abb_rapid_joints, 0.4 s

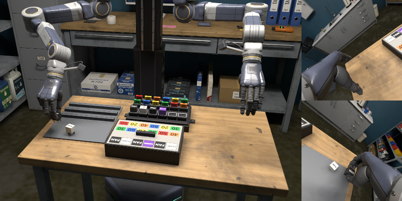R joints 50 82 -105 90 49 -51 59, 578 -234 967, 0 0 -100, 100 -4 0, 18, tips 15 28 124, 23 62 125, 7 62 125, -10 40 59, -21 40 54. L joints 76 91 -91 79 88 -52 5, 548 454 1071, 0 -1 -100, -100 -1 0, 96, tips 15 12 123, 21 -106 124, 4 -106 125, -13 -107 122, -28 -104 102. Torso joints 663. Base. Camera 1526 317 1566, -87 -16 -46, -19 98 0
T_ROB_R: MoveAbsJ [50.5,82.3,-104.9,89.9,49.5,-51.1,59.1], vmax, fine, tool0;
T_ROB_R: g_MoveTo 18.5;
T_ROB_R: Set_thumb [15.3,28.2,123.9];
T_ROB_R: Set_index [23.3,61.9,125.0];
T_ROB_R: Set_middle [6.8,61.6,125.0];
T_ROB_R: Set_ring [-9.7,40.2,58.9];
T_ROB_R: Set_little [-21.1,39.6,53.6];
T_ROB_L: MoveAbsJ [76.0,90.5,-91.3,79.2,88.0,-52.0,5.2], vmax, fine, tool0;
T_ROB_L: g_MoveTo 96.0;
T_ROB_L: Set_thumb [15.1,12.0,123.1];
T_ROB_L: Set_index [21.1,-105.7,124.2];
T_ROB_L: Set_middle [4.0,-106.2,125.3];
T_ROB_L: Set_ring [-12.5,-106.9,121.5];
T_ROB_L: Set_little [-28.1,-104.4,102.2];
Set_torso [662.9];
Set_base [0.0,0.0,0.0];

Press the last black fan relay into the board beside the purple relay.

T_ROB_R: MoveAbsJ [43.2,86.0,-100.9,97.2,49.6,-61.8,68.5], vmax, fine, tool0;
T_ROB_R: g_MoveTo 4.1;
T_ROB_R: Set_thumb [17.3,50.3,116.8];
T_ROB_R: Set_index [21.6,50.3,121.1];
T_ROB_R: Set_middle [5.9,49.9,120.1];
T_ROB_R: Set_ring [-10.1,41.6,56.8];
T_ROB_R: Set_little [-20.9,40.2,51.9];
T_ROB_L: MoveAbsJ [75.9,90.4,-91.4,79.2,88.0,-51.9,5.2], vmax, fine, tool0;
Set_torso [663.7];
